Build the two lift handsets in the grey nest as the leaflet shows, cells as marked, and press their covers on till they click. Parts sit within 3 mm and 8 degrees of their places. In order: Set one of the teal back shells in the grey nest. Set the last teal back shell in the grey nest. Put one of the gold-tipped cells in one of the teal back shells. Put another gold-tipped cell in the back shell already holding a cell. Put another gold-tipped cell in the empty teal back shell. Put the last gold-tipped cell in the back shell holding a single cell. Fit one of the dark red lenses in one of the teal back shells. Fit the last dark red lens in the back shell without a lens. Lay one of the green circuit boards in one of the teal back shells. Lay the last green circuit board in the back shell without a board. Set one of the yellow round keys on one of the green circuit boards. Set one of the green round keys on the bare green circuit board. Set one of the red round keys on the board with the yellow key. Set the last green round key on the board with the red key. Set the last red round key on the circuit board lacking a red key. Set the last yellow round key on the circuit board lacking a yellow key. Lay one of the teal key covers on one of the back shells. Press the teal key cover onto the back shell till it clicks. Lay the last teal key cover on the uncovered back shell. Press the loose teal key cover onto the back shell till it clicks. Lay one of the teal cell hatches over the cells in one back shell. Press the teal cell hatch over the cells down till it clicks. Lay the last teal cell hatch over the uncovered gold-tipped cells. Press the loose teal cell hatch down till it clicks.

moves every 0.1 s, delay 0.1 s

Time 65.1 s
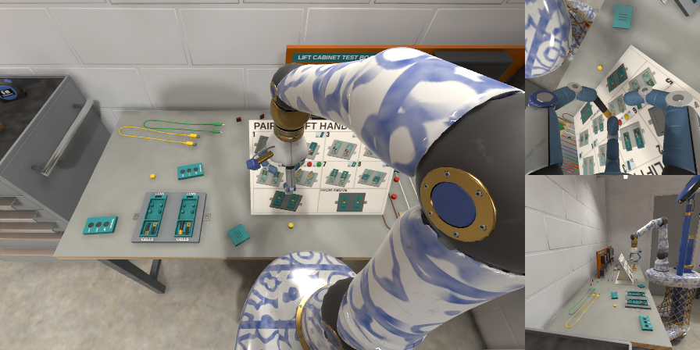C555 R513628338501600499485501599044t500467634i522513631m473517633e537530269

R452527493500491501500
R452527493500491501500
R452527493500492501500e472507518
R452527492500492501500e469509517
R451527492500492502500
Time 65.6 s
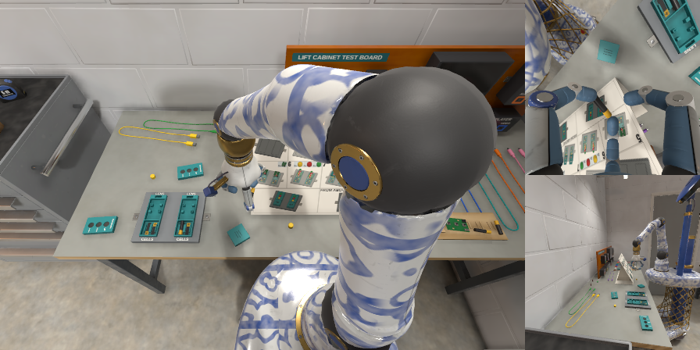C555 R487642334501600499470502595044t500467634i522513631m473517633e525532279

R452527493500493502500
R452527493500493501500
R451528493500493501500
R451528493500494501500
R452527493500495501500
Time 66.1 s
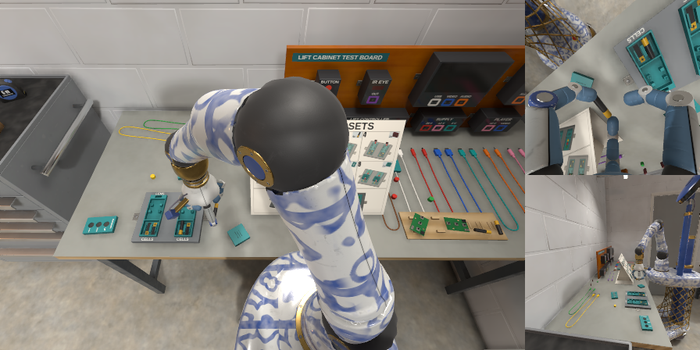C555 R462657331501600498457502590044t500467634i522513631m473517633e507540288

R454527493500495501500
R461524494500496501500
R469521496500497502500
R481517498
R491512500
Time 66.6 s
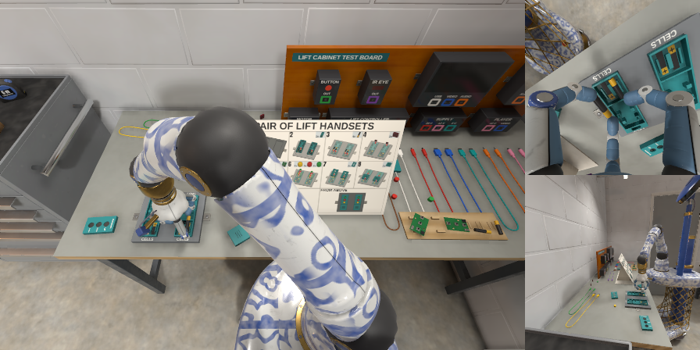C555 R442670328501600498451502587044t500467634i522513631m473517633e491552293

R497506500
hold
hold
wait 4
R501501500
R501502499501499500500
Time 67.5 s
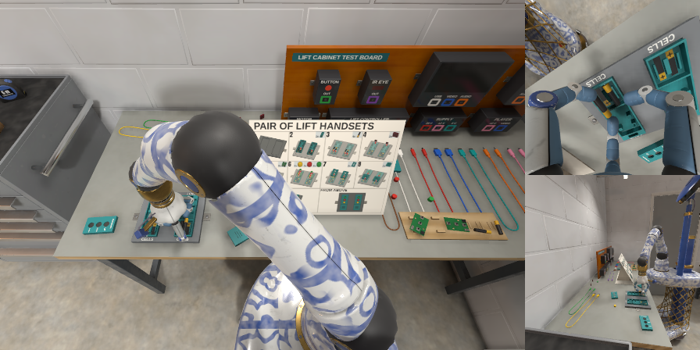C555 R440672328500600498451501587044t500467634i522513631m473517633e489554294

R500503499
R500503499
R500504500
R500504500
R500503500
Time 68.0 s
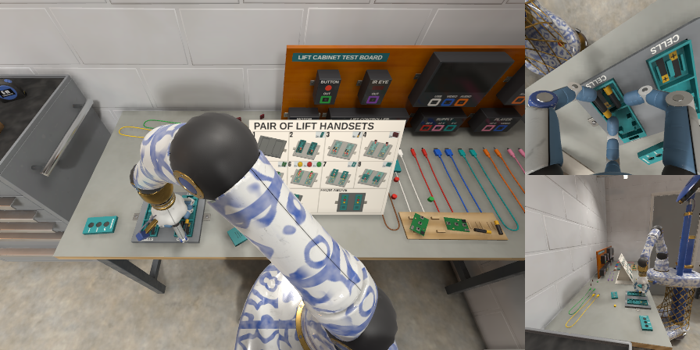C555 R440674327500600499450501587044t500467634i522513631m473517633e488555294

R500503500
R500503500
R500502500
R501502500
R501503500
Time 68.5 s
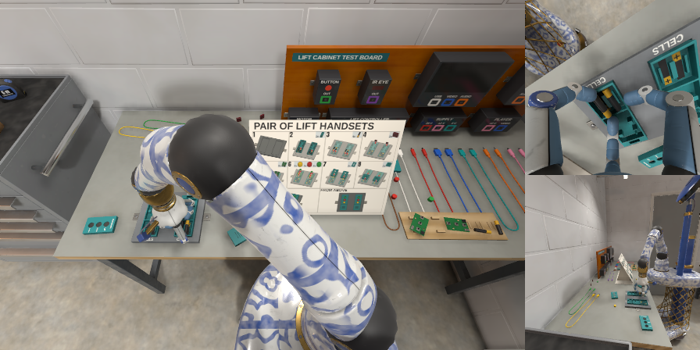C555 R440675327500600499450501587044t500467634i522513631m473517633e488556295

hold
R500500500
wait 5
R500499500
R500499501t500503499m503495499
Rt500501500m501498500
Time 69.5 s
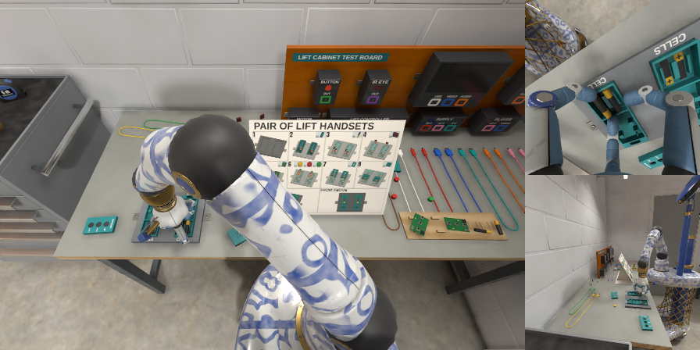C555 R440676327500600499450501587044t500467634i522513631m473516633e487556295

R500499500t500499501m500500501
Ri501501500m499501501
Rt500498502i502501500m498502503
Rt500497504i507504506m497502504
Rt500499502i507504506
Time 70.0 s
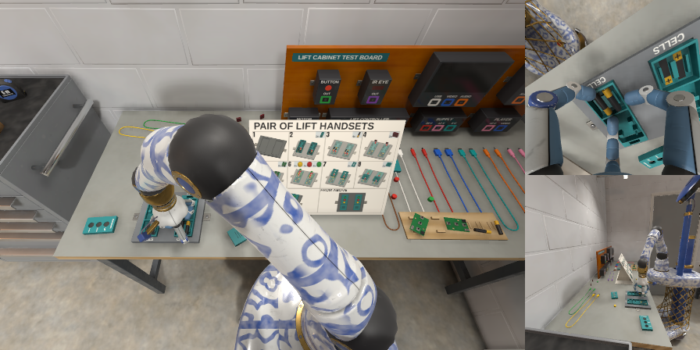C555 R440676328500600499450501587046t500466636i523514631m472517635e488556295

Rt500499500m497502502
Rm496502502
hold
Rm496502503
Rm495503503
R500500500t500500501
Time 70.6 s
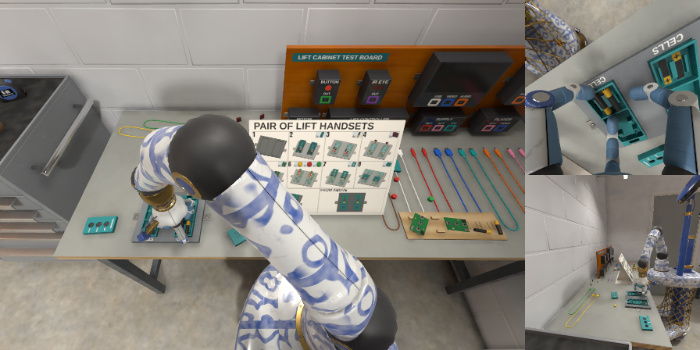C555 R440675328500600499450500587052t500465636i529517636m471517636e487556295

R501499501t500499501m495503503
R501497501m495503503
R502493500m496502502
R504486500i501500500m501499499
R516479503m503498498
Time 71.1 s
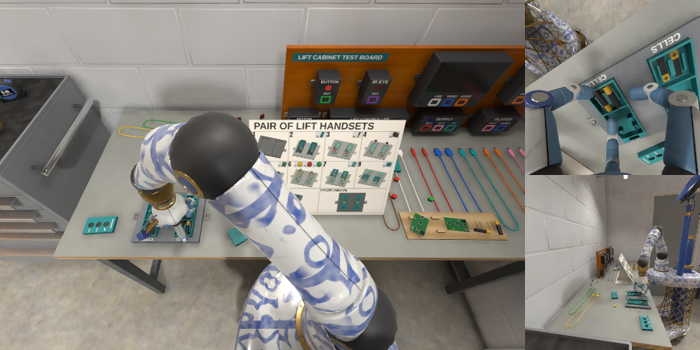C555 R441673328500600499450501587057t500464637i530517636m466520639e489555294

R530474505500499499500i501501501
R541472506
R546471507500499500500
R549471508500498500500
R550472508500498499500
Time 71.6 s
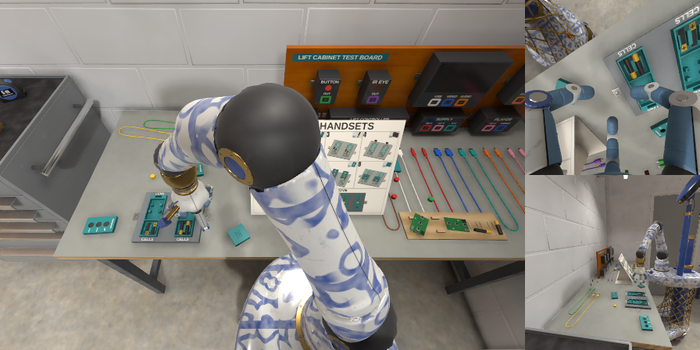C555 R459659330499600500449500586056t500464637i531518637m469518638e503543291

R550472508
R550472508500498499500
R550472508
R549472508500498499500
R549471508500498499500
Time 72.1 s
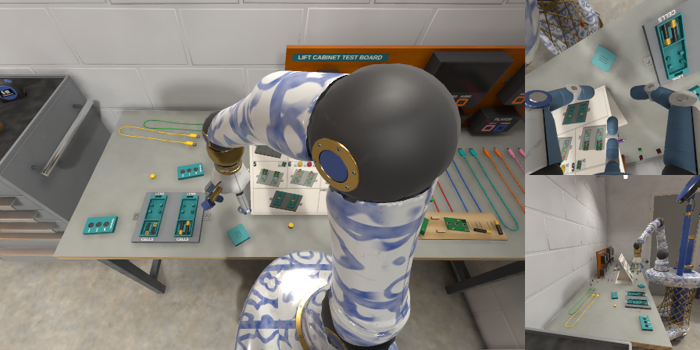C555 R486644334499600500446500584056t500464637i531518637m469518638e522534282

R550472508500498499500
R550472508500498499500
R550472509499498499500
R549472509499498499500
R550472509500497498500
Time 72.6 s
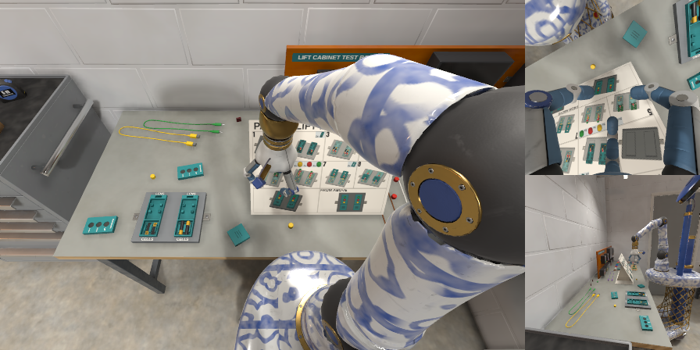C555 R512629338499600499443500582056t500464637i531518637m469518638e535530270

R550471508500497498500
R550471507500498499500
R550471506500498499500
R551472504500497499500
R552477501500497499500
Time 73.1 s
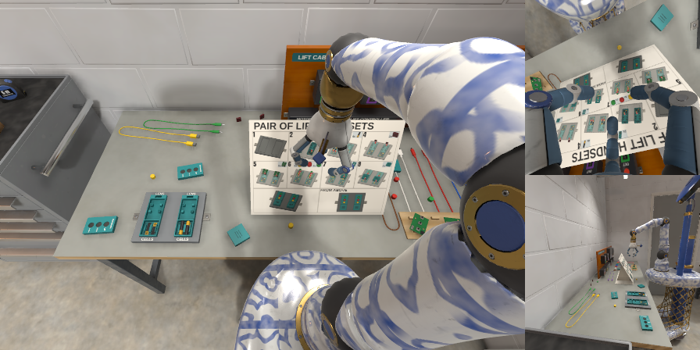C555 R538614341499600500438500579056t500464637i531518637m469518638e541529263

R553484498500497499500
R554497496499497499500
R554510496499498499500
R554520496500498499500
R552525496500497499500
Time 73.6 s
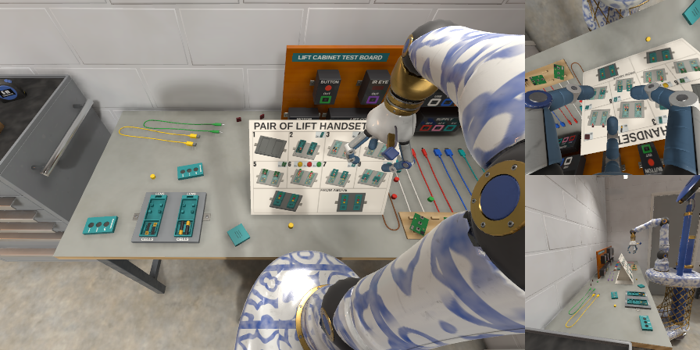C555 R567612339499600500435500576056t500464637i531518637m469518638e543529263

R550527496500497499500
R550529496500498499500
R551529496501498499500
R551528496501498499500e504509541
R551528496500498499500e509512543
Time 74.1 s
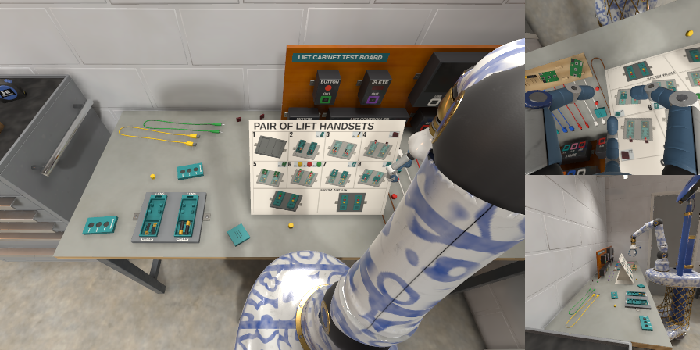C555 R593626336499600500431499572056t500464637i531518637m469518638e544531278

R550529496500498499500e516515542
R551529495500498499500e523518538
R551528495501498499500e528521534
R550529496501498499500
R550529496500498499500
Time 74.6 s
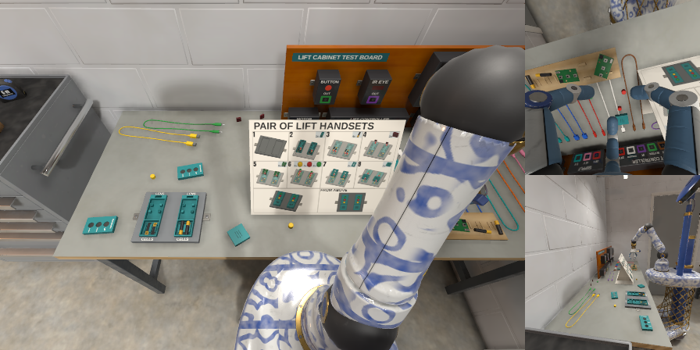C555 R620641333499600500428499569056t500464637i531518637m469518638e554540299

R551529495500498499500
R551529495501498499500
R551529496
R551529496501499499500
R550529496501499499500
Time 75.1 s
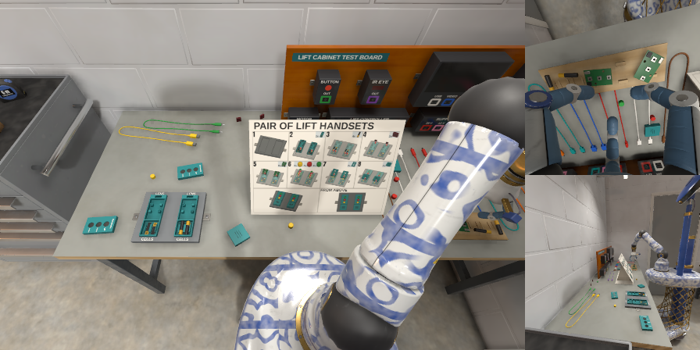C555 R646656330499600499426500567056t500464637i531518637m469518638e575555310

R548528496501499499500e538538505
R542525496501499499500
R534522497
R522517499
R512512500
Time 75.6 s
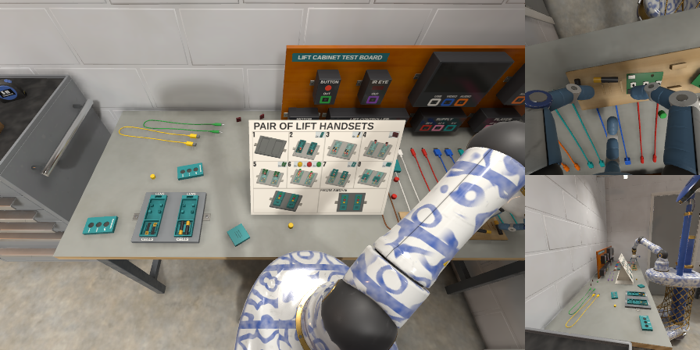C555 R668669328499600500424500565056t500464637i531518637m469518638e594573311

R505506501
hold
hold
R500500500
R500500500500499500500
hold
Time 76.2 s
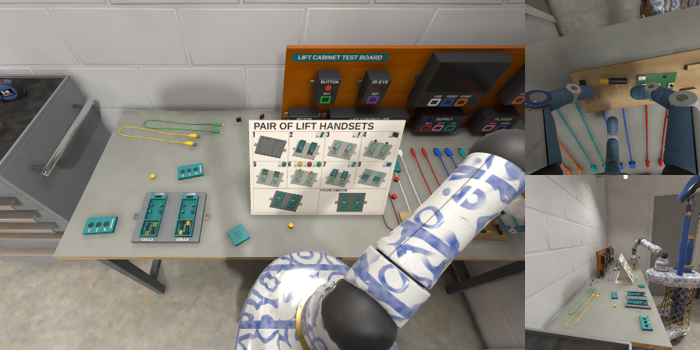C555 R670671328500600500424500565056t500464637i531518637m469518638e597577311

hold
R499503500
R499506500
R499511500
R499513499500499500500
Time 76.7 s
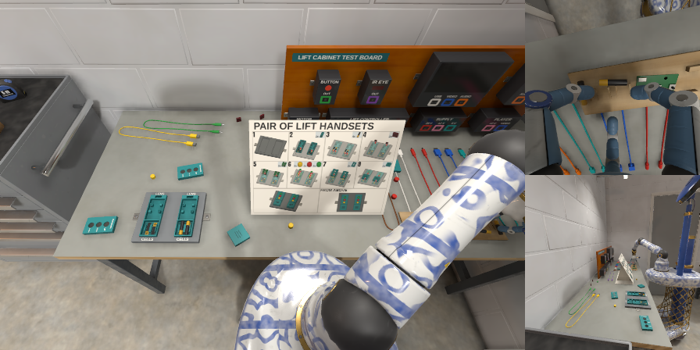C555 R670673328500600500424500565056t500464637i531518637m469518638e597578311

R499511499
R500508500t500502498i498498497m502499497
R500506500t500503499i499499500m502499500
R500504500t500504499i496497498m505497498
Rt500502498i499499498m501499498
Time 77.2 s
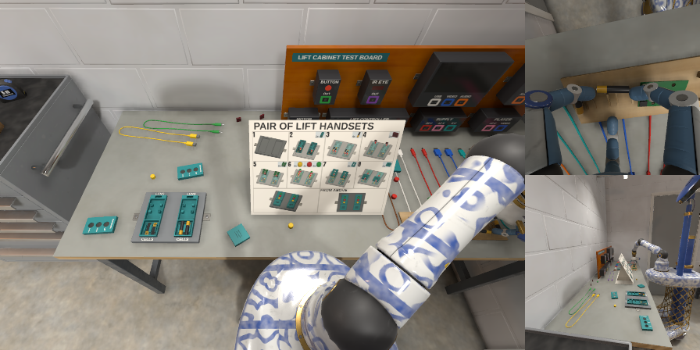C555 R670678328500600500423500564052t500465636i529517636m470517636e598580311

Rt500500501i498499499m502499499
Rt500502500i496498499m503498499
hold
R500496500t500504498i497497498m503498498
R500490500t500505497i496496496m503498496
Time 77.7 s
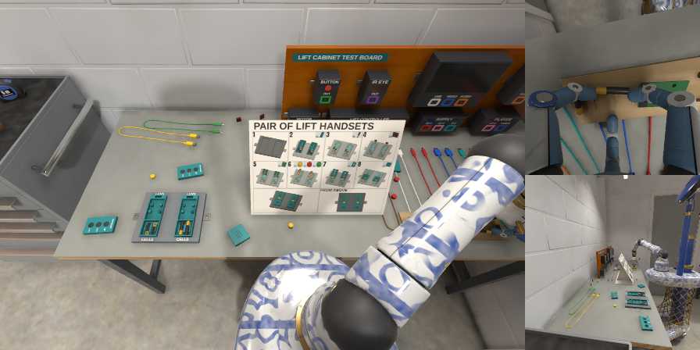C555 R670678328500600500423500564046t500467636i526516635m475514634e598580311

R494481501t500505496
R483472502500501500500
R471467503500503500500t500504497
R459468504499504500500i496494497e463463504
R453470505499505500500e458464504
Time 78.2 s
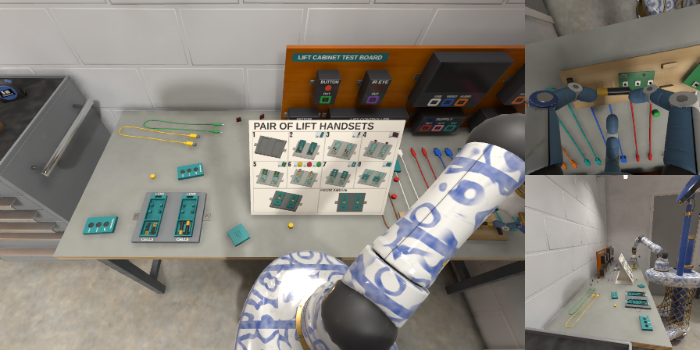C555 R661665329501600501425500566043t500468633i527518634m478513631e591570311

R449472505499505501500e457465499
R449473505499506501500e458467495
R449473505499506501500e458469491
R449473505499507501500e459471487
R449473505499507501500e460474483
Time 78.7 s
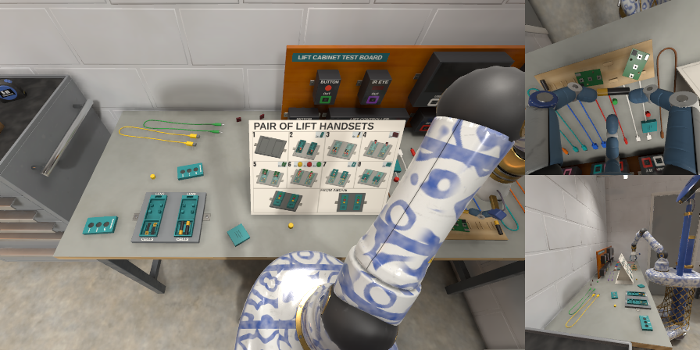C555 R634651332501600500433500574043t500468633i527518634m478513631e569551309

R449473505499508501500e461476479
R449473505499508501500e463477475
R449473505499508500500i497493497
R449473505499508500500
R448473506500509501500
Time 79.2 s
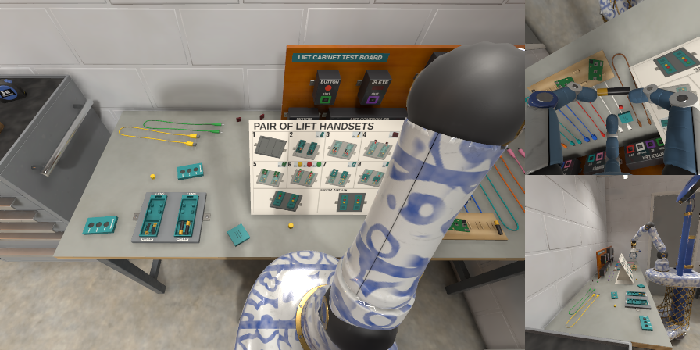C555 R607637334501600500444501583044t500468633i527517634m478513631e548538297

R449473506500509501500
R450473505499509501500
R449473505499510501500
R449473505500510500500
R449473505500510500500
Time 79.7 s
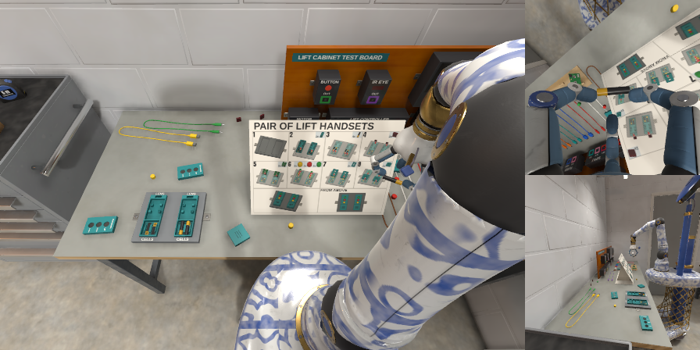C555 R581623337501600500459500591044t500468633i528517634m478513631e542530274

R449473505500510501500
R449474506500510501500
R448475506499510501500
R447476505499510501500
R447486504500511501500
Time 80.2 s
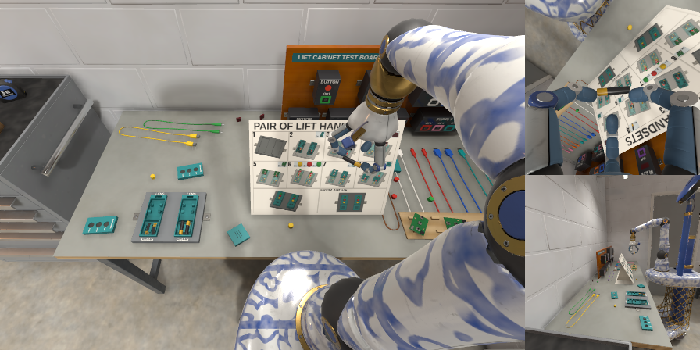C555 R553610340501600499477501597044t500468633i528517634m478513631e545529262

R447501502500511501500
R448515499500511501500
R448523497500510501500
R449525495500510501500
R449526494500510501500
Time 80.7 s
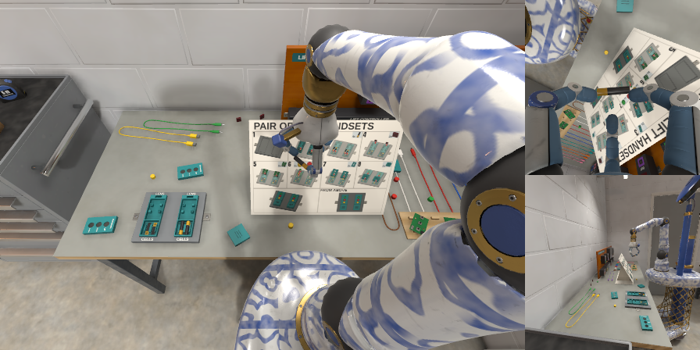C555 R526614340501600499496501600044t500468633i528517634m478513631e542529264

R448527493500510501500
R449526494500510501500
R449526494500510501500
R449526494500510501500
R448526494500509501500
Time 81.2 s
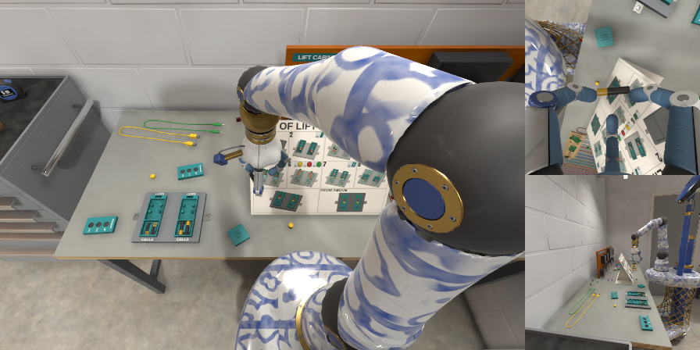C555 R499628337501600499514501599044t500468633i528517634m478513631e533530272

R449526494500509501500
R449527494500509501500e467510516
R449527493501509501500
R448526494501508501500
R448526494500508501500
